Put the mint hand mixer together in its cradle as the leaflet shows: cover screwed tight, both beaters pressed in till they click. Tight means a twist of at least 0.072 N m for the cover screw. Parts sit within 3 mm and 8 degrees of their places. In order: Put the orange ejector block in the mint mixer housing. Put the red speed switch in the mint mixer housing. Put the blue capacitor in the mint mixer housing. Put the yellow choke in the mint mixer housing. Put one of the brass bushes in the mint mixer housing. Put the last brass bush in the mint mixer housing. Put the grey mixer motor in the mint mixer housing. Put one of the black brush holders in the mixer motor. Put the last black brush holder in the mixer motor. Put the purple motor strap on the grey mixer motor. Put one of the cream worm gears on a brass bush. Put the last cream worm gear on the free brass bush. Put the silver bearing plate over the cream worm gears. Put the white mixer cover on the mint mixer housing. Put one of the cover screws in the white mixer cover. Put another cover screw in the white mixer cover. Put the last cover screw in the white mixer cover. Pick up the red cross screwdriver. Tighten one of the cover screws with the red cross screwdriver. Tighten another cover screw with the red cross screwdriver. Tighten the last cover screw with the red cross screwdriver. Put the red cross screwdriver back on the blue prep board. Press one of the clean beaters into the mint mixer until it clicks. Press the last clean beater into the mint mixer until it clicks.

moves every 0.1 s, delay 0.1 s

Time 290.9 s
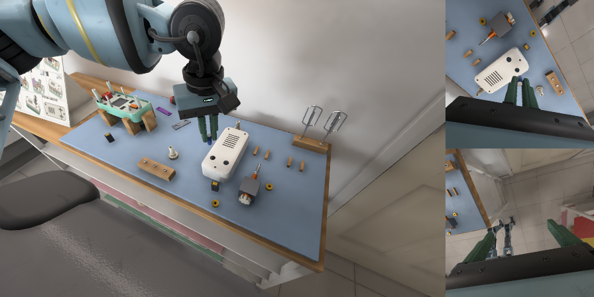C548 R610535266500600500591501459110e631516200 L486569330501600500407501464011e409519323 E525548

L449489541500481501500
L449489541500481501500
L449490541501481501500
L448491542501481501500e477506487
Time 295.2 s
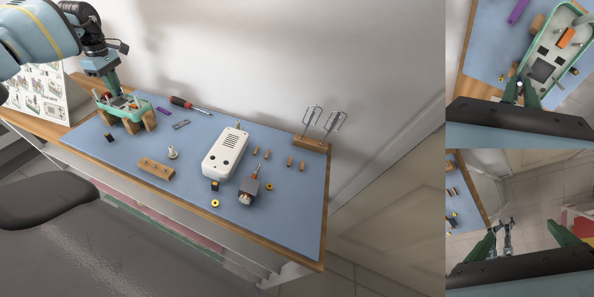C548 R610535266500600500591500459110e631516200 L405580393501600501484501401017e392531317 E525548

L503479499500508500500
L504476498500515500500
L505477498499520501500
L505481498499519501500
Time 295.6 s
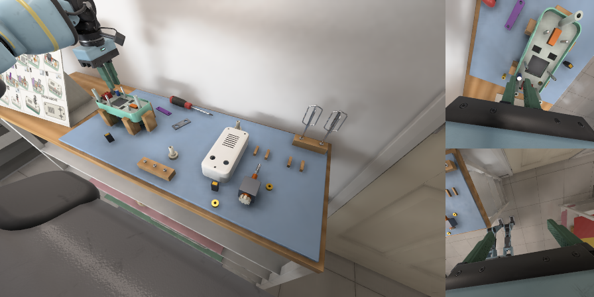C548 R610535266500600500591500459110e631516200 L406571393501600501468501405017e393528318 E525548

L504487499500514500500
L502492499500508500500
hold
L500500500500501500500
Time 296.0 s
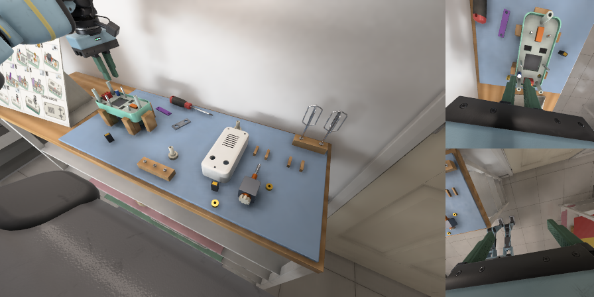C548 R610535266500600500591500459110e631516200 L407566392500600500451500413017e394526318 E525548

hold
L500500500
L502500500 B500501500
L505500499 B500502502
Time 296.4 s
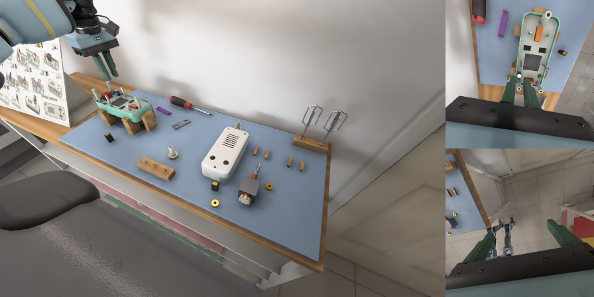C548 R610535266500600500591500459110e631516200 L407566392500600500451500413017e394527318 E525548

L509500499 B501504504
L512500499500501500500 B502507505
L516501499500502500500e503497502 B502509507
L519501498500502500500e503495501 B503511508
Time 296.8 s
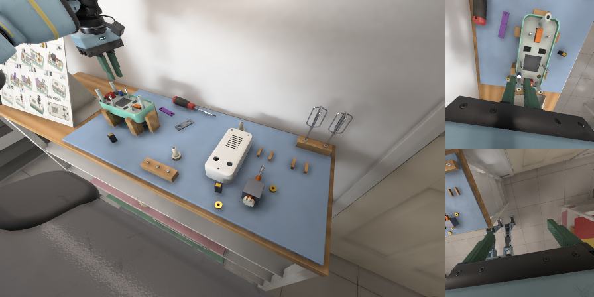C548 R610535266500600500591501459110e631516200 L413566392500600500450500414017e395526318 E525548

L522500497500502500500 B503512510
L524500496500502500500 B503513511
L525501496500502500500 B503514511
L527500495500502499500 B503515511
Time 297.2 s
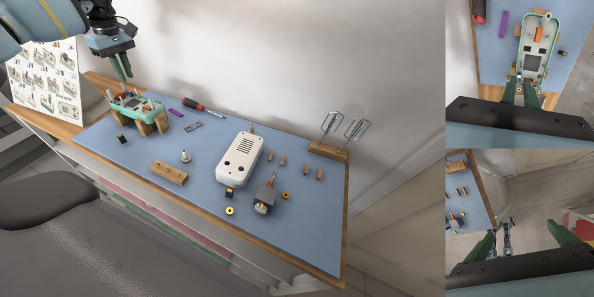C548 R610535266500600500591500459110e631516200 L423566390500600501447500415017e396525319 E525548

L527500495499503499500 B504515512
L526500495 B504515512
L526500496500502500500 B503515511
L525500495500502500500 B503514511
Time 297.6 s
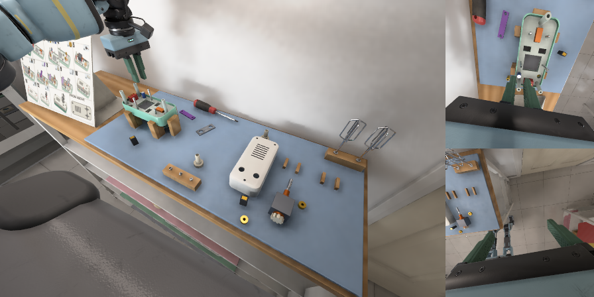C548 R610535266500600500591500459110e631516200 L434566388500600500444500417017e400524320 E525548

L522500495500502500500 B503512510
L518500496500502500500 B502510508
L517500496 B502509507
L512499497500501500500 B502507506
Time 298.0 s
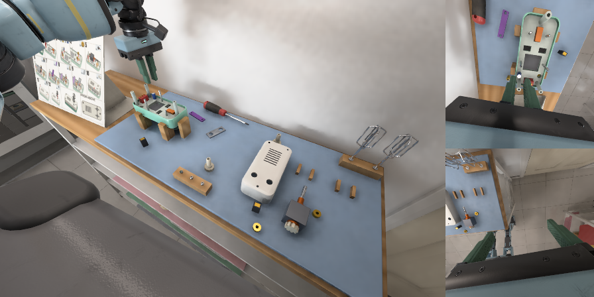C548 R610535266500600500591500459110e631516200 L443566386500600500442500419017e403524322 E525548

L507500498 B501504504
L504500499 B500502502
hold
hold
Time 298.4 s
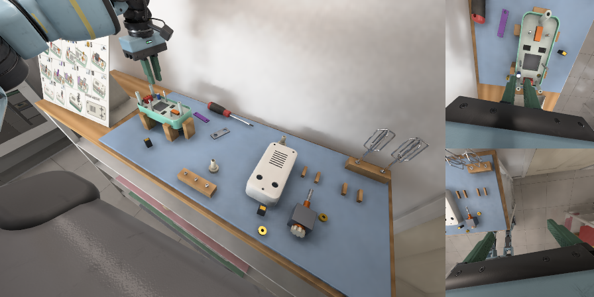C548 R610535266500600500591500459110e631516200 L445566386500600500442500419017e404524322 E525548

hold
hold
L496497507500505500509
L492494515500511500500
L489497522500517500500
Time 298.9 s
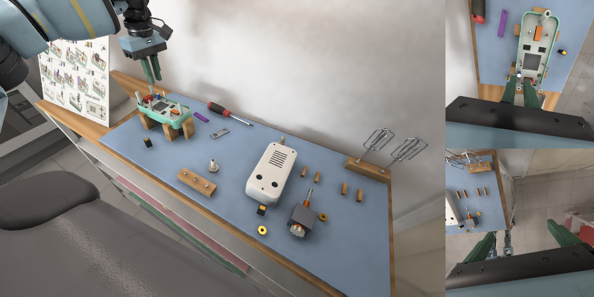C548 R610535266500600500591500459110e631516200 L444565388500600500437500422025e406524323 E525548

L487504526500520500500
L487515526500519500500
L488525522500516501500
L491537516501513501500
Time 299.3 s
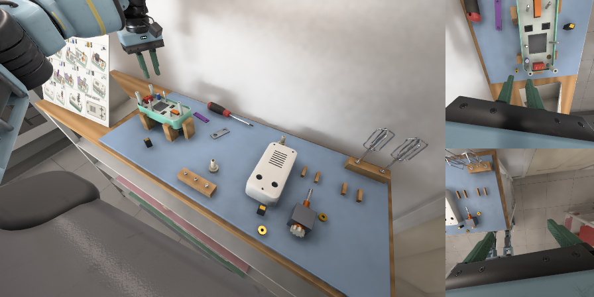C548 R610535266500600500591500459110e631516200 L439569398500600499419500442026e415527327 E525548

L494544511501509500500
L496543506500505500500
L499536502
L500525501
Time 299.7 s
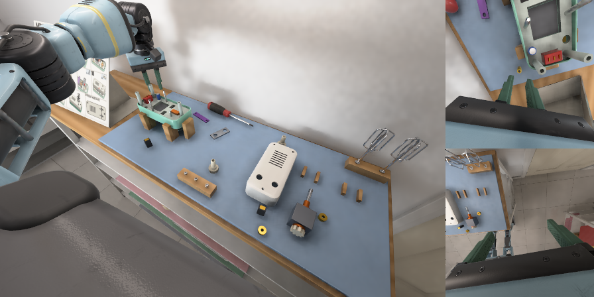C548 R610535266500600500591500459110e631516200 L437586402500600499412500452026e416535328 E525548

L499516500
L500508500
hold
hold
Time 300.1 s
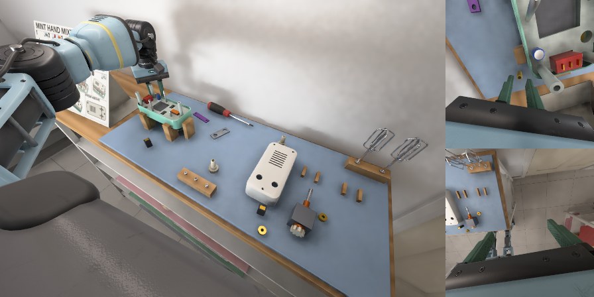C548 R610535266500600500591500459110e631516200 L436593403500600500412500452026e416537329 E525548

hold
L501506499501500499500
L501511498
L500513498
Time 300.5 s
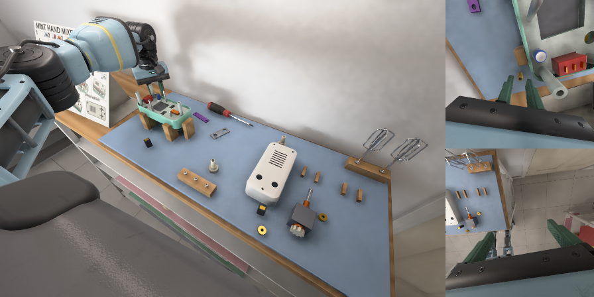C548 R610535266500600500591500459110e631516200 L437595402501600501412501452026e414538328 E525548

L500511499
L500507500
hold
hold
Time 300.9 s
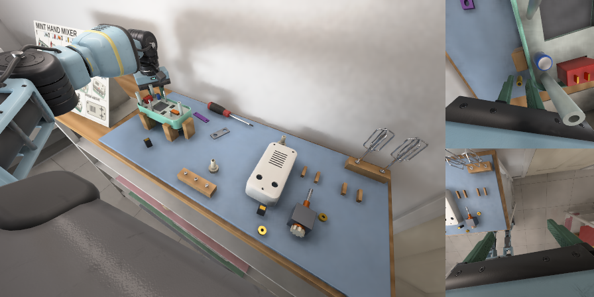C548 R610535266500600500591500459110e631516200 L437598402501600501412501452026e414540328 E525548

L500500500500500500483
hold
hold
hold
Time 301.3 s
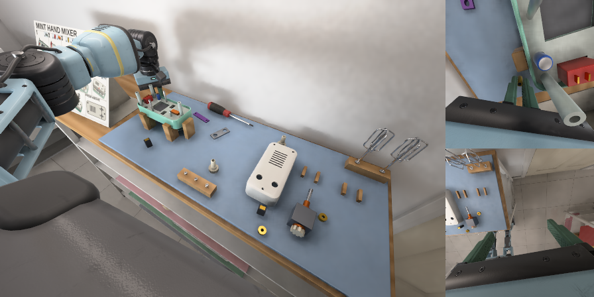C548 R610535266500600500591500459110e631516200 L437598402501600501412501452011e414540328 E525548

hold
L500500500500500500497
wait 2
L500494500
L500486500
L500473499
L500461498
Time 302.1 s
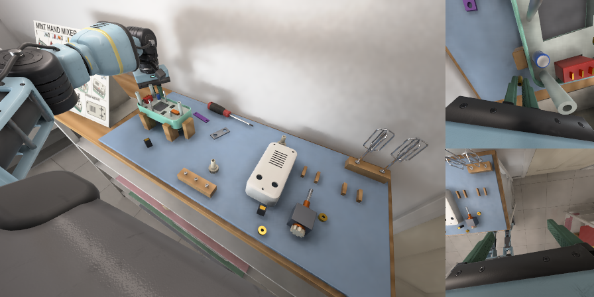C548 R610535266500600500591500459110e631516200 L437594402501600500412501452011e413537328 E525548

L500448495500499500500
Re500500501 L500442491500497500500e497471495
L499444485500495500500
L499453479499494500500
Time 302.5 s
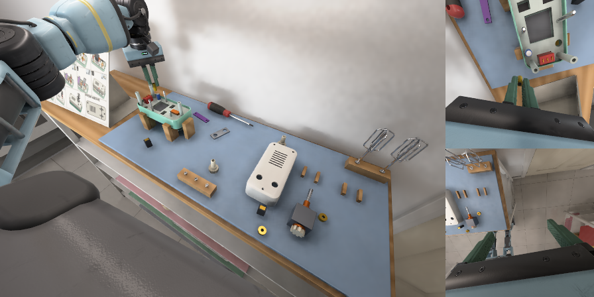C548 R610535266500600500591500459110e631516200 L437571399501600501414501449011e411526325 E525548

L498466473499492500500
L497478468499491500500
L497494465499491500500
L498507465500491499500
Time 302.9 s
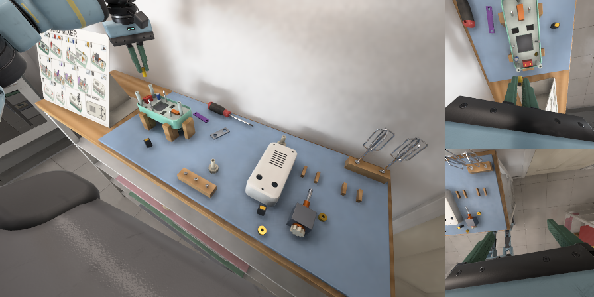C548 R610535266500600500591500459110e631516200 L436558387500600501421501439011e399523319 E525548

L498519471499492499500
L498524478499494500500
L500523488499496500500
L500518496
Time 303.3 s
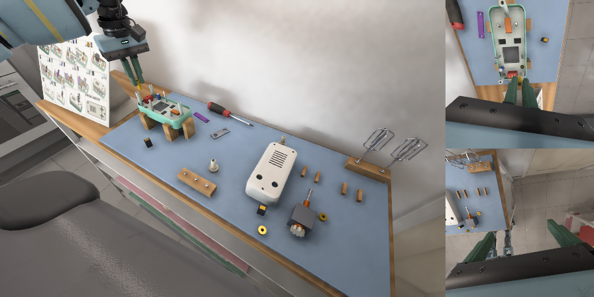C548 R610535266500600500591500459110e631516200 L435566375500600501427501431011e389528315 E525548

L500510500
hold
hold
hold
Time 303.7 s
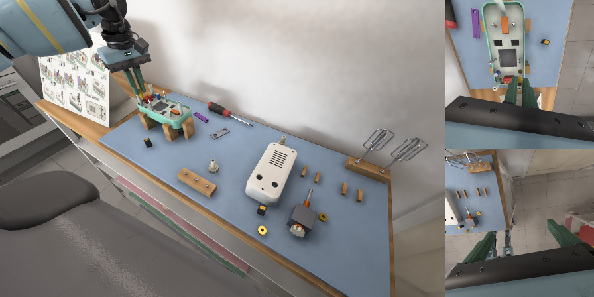C548 R610535266500600500591500459110e631516200 L435569375501600500428501431011e389529314 E525548

L500505499
L500509499
L500513499e497502498
L500515499e497502498
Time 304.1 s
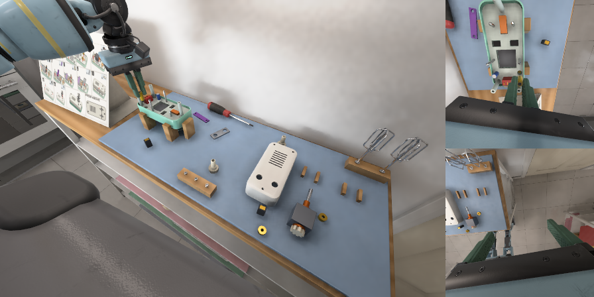C548 R610535266500600500591500459110e631516200 L435573375501600500428501431011e388530314 E525548

L500514500e498504499
L500511500e499504500
L500506500e499500499
Le499500499
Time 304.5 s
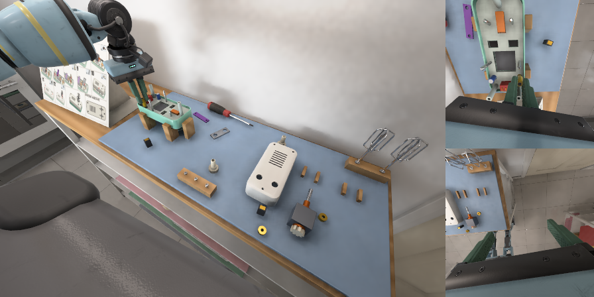C548 R610535266500600500591500459110e631516200 L435578375501600500428500430011e387530314 E525548

hold
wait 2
L500501500
L500503501
L500505501
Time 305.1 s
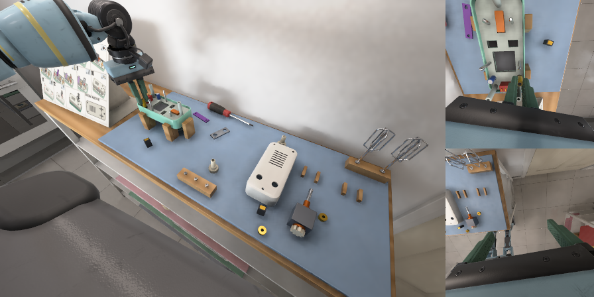C548 R610535266500600500591500459110e631516200 L435578375501600500428501431011e387530314 E525548

L500505500
L500505500
L500504500
L500503500
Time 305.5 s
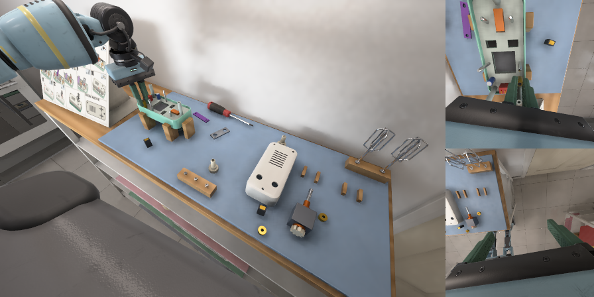C548 R610535266500600500591500459110e631516200 L435580375501600500428500431011e387531314 E525548

hold
hold
L500500500500500500506
hold
hold
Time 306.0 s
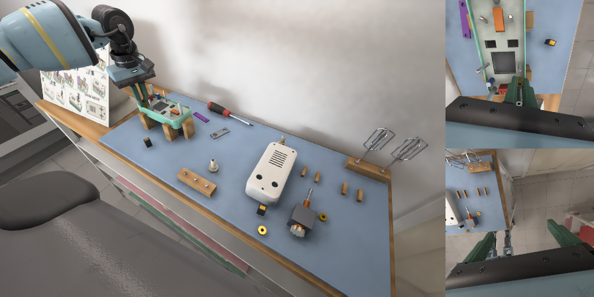C548 R610535266500600500591500459110e631516200 L435580375501600500428501431017e387531314 E525548

hold
L500497500
L500493500
L502485499
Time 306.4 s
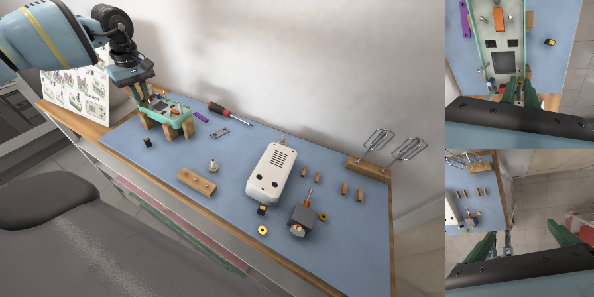C548 R610535266500600500591500459110e631516200 L435579375501600500428501431017e387531314 E525548

L505477497
L512473493500498500500
L521475486500496500500
L532480478500494500515
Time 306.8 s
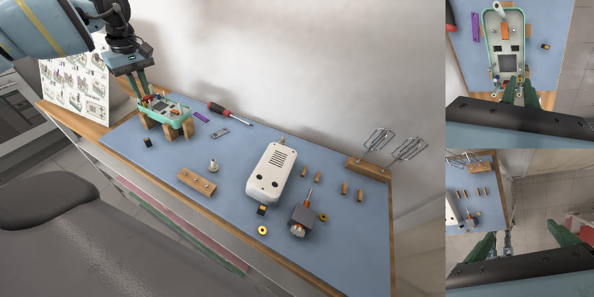C548 R610535266500600500591500459110e631516200 L440569372501600500430501429017e389528314 E525548

L543484471500492500500e512486505
L549490466499491500500
L553494464499491500500
L553500464499490500500
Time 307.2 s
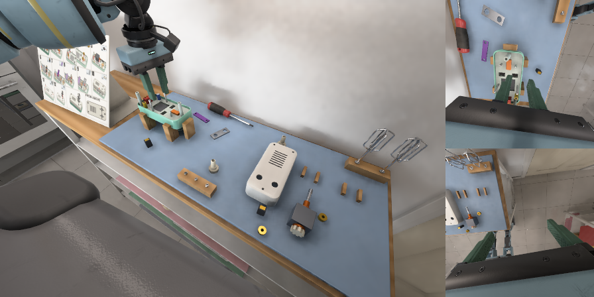C548 R610535266500600500591500459110e631516200 L460564358500600500440500420032e396523318 E525548

L554502463500490500500e527489511
L554504463500490500500e531488511
L554505463499490499500e536488511
L554507464499490499500e539488510
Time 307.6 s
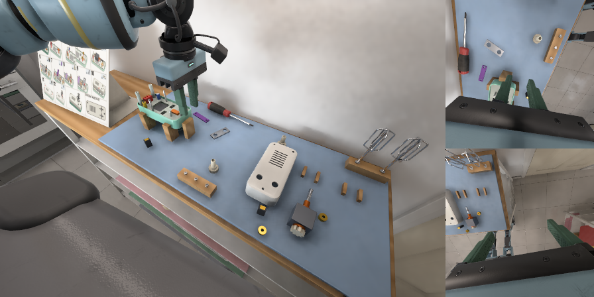C548 R610535266500600500591500459110e631516200 L484565342500600500452500412032e409518323 E525548

L553509464500490500500
L553511464500490500500
L553512463500491499500
L552512464500491499500e552495502
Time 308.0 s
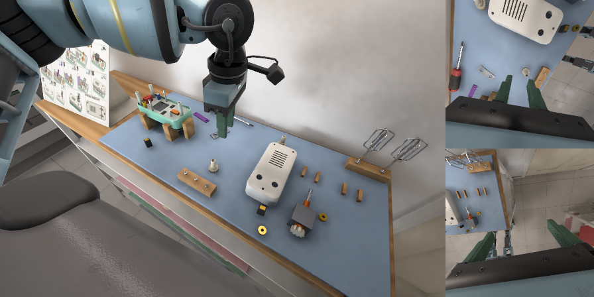C548 R610535266500600500591500459110e631516200 L507570326500600501466501406032e430514326 E525548

L552514464499490500500e554494498
L552515465499490500500
L551516465500491499500
L551518466500491499500
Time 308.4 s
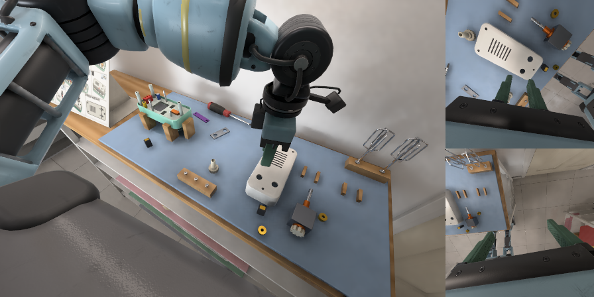C548 R610535266500600500591500459110e631516200 L530576311500600500480500402032e454513324 E525548

L551520466500491499500
L549522467500491500500e554507480
L544524470500492500500e549510479
L536525476501493499500
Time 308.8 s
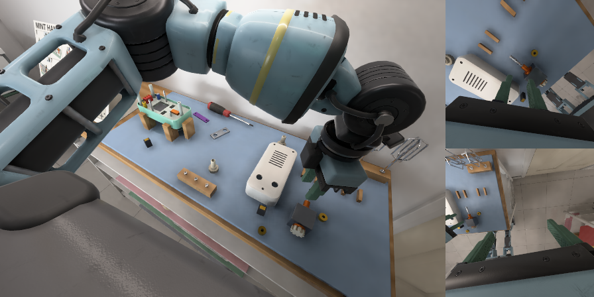C548 R610535266500600500591500459110e631516200 L551586297499600499493499400032e478518317 E525548

L526525484501495499500
L515523491
L506519497500499499500
L501512500
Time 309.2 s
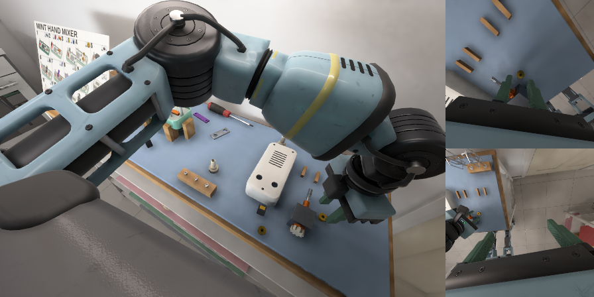C548 R610535266500600500591500459110e631516200 L559596292500600500498500400032e487524313 E525548

L500505500
L500501500
hold
hold
L500506500
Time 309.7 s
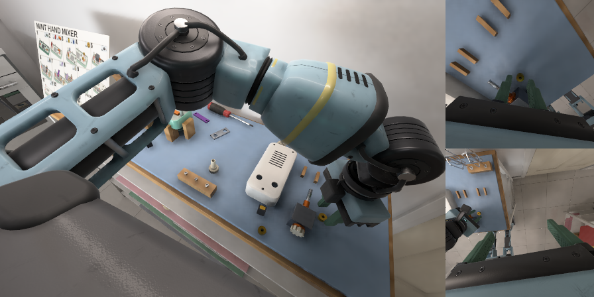C548 R610535266500600500591500459110e631516200 L559597292500600500498500400032e487524313 E525548

L500511499
L500513499
L500511500
hold
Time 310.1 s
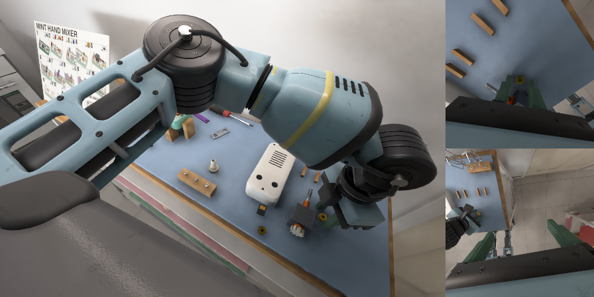C548 R610535266500600500591500459110e631516200 L559602291500600500498500400032e487527313 E525548

hold
L500500500500500500482
hold
hold
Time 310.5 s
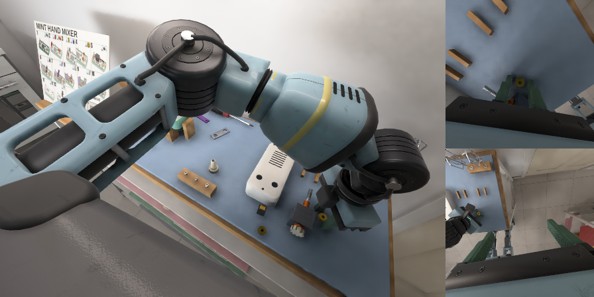C548 R610535266500600500591500459110e631516200 L559603291500600500498500400021e487527313 E525548

hold
hold
L500500500500500500496
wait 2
L500493500
L499485501
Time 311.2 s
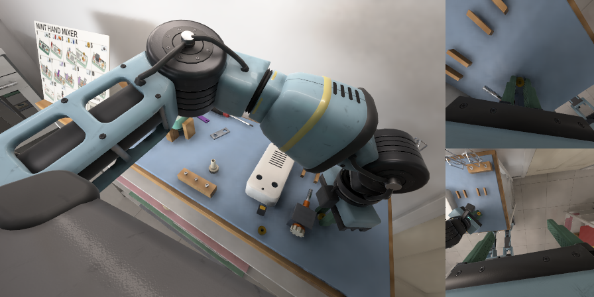C548 R610535266500600500591500459110e631516200 L559602291500600500498500400017e487527313 E525548

L495473505500498500500
L489465509500496500500
L479460516500493500500
L469461522500491501500
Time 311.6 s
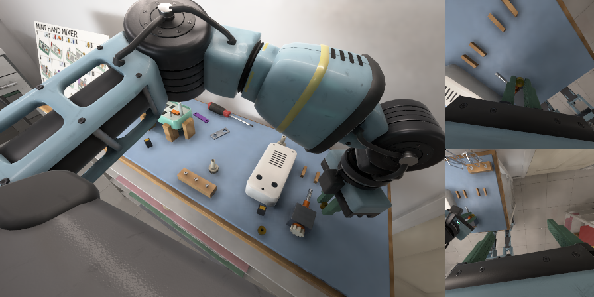C548 R610535266500600500591501459110e631516200 L554588295501600500504500400017e480519316 E525548

L460463529499488501500e456475514
L453467534499486501500e448477514
L449472537500485500500
L448476538500484501500
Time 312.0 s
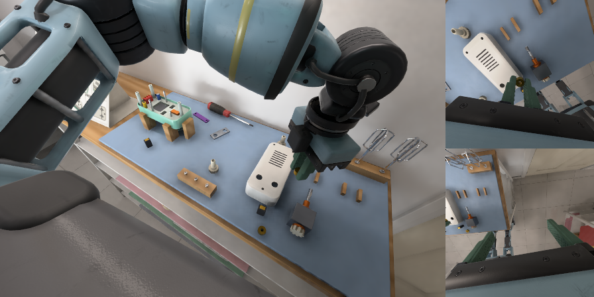C548 R610535266500600500591501459110e631516200 L534573309501600500523500403017e458509322 E525548

L447480539500484501500
L446483539500484501500
L446486539500484501500e446497500
L446489540500483501500e448500497
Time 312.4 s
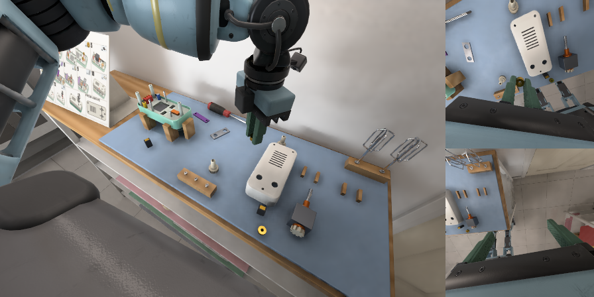C548 R610535266500600500591501459110e631516200 L511565326500600500546500411017e434508324 E525548

L445491541500483500500e450504495
L445493541500483500500e453508494
L445495540500483501500e457508492
L445499540500484501500e461509491
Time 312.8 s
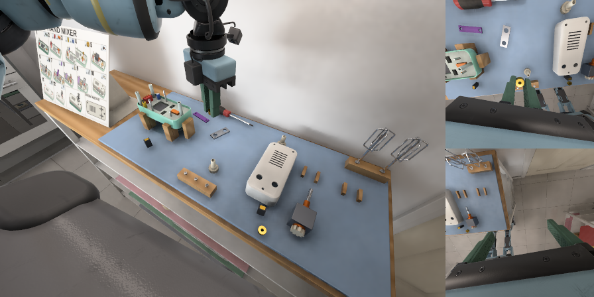C548 R610535266500600500591500459110e631516200 L487562343501600500567499426017e413510321 E525548

L446502540501484501500
L449506538501485501500
L457511531500487500500
L467515524500490500500
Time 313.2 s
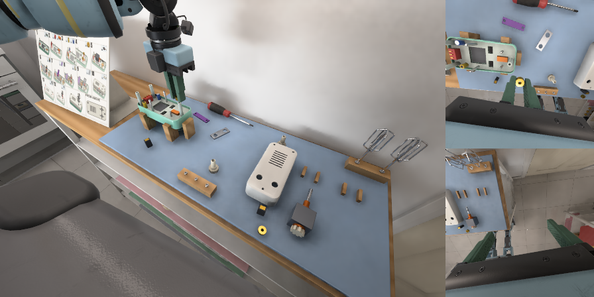C548 R610535266500600500591500459110e631516200 L465564359501600500582499443017e400516318 E525548

L479520516501494501500
L489524508501496501500
L496522503e497505500
L500518501
